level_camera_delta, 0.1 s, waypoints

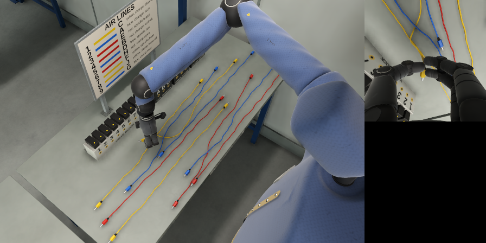R -154 1286 763, -4 100 -2, 38 0 -92, 0, tips 0 -12 158, 15 5 159, -15 10 160. Base. Camera 2230, 0 83 56, 100 0 0

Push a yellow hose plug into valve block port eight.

R518499544500540501500t500504498i500497498m500495498 B500501500
